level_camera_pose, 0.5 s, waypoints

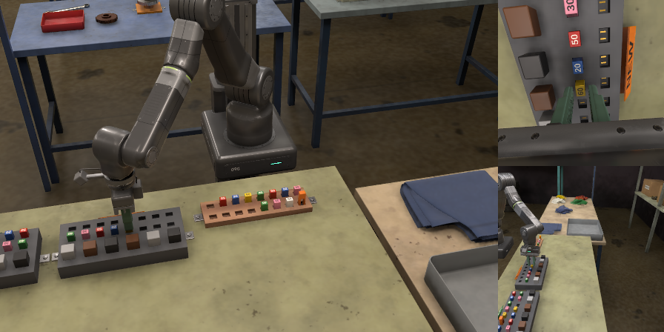R -294 902 984, 0 100 1, -21 0 98, 21. Base. Camera 971, 0 60 80, 100 0 0
R426726496500600501479500598021 B500500500

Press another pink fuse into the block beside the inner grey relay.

R473723510
